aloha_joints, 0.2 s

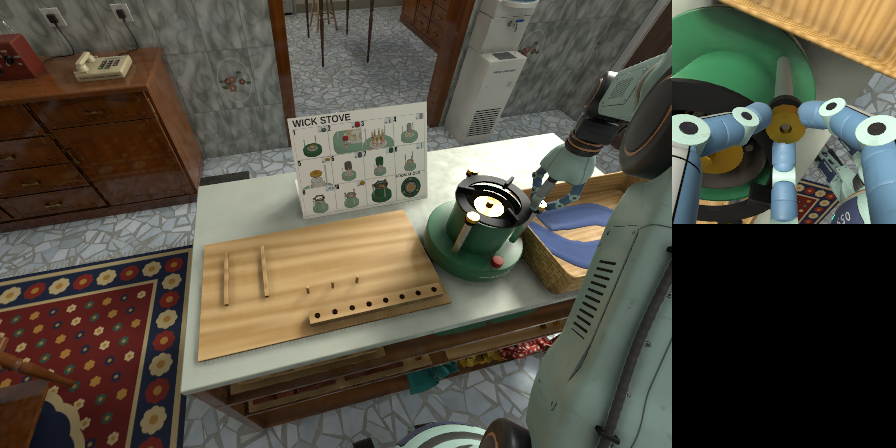R joints 42 34 77 5 65 142, 427 -380 1030, -1 1 -100, -99 11 1, 21, tips 0 -18 146, 17 10 147, -16 9 147. Torso joints 287. Base. Head -12 50. Camera 47 194 1534, 63 -14 -77, -21 -98 0
[0.727, 0.590, 1.347, 0.093, 1.130, 2.487, 0.15, 0.000, -0.018, 0.146, 0.017, 0.010, 0.147, -0.016, 0.009, 0.147, 0.287, 0.000, 0.000, 0.000, -0.211, 0.872]

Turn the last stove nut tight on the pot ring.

[0.731, 0.588, 1.348, 0.099, 1.129, 2.875, 0.05, 0.000, -0.012, 0.144, 0.009, 0.004, 0.143, -0.008, 0.005, 0.143, 0.287, 0.000, 0.000, 0.000, -0.212, 0.871]
